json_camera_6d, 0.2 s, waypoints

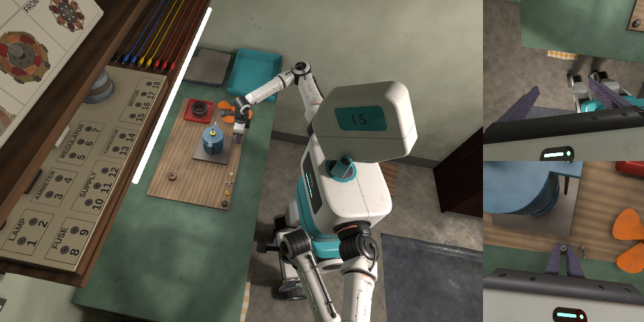R -13 -108 1540, -6 54 84, 17 -83 54, 14. L 127 353 1000, -6 54 84, -9 -84 53, 128. Base. Camera 2103, 6 -54 -84
{"right": {"position": [-0.013, -0.108, 1.540], "rotation": [-0.984, -0.173, 0.038, 0.166, -0.827, 0.537], "gripper": 0.014}, "left": {"position": [0.127, 0.353, 1.000], "rotation": [-0.994, 0.046, -0.102, -0.094, -0.842, 0.531], "gripper": 0.128}, "base": [0.000, 0.000, 0.000]}

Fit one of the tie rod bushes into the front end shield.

{"right": {"position": [-0.013, -0.109, 1.537], "rotation": [-0.984, -0.173, 0.038, 0.166, -0.827, 0.538], "gripper": 0.000}, "left": {"position": [0.128, 0.353, 1.000], "rotation": [-0.994, 0.046, -0.102, -0.094, -0.842, 0.531], "gripper": 0.128}, "base": [0.000, 0.000, 0.000]}
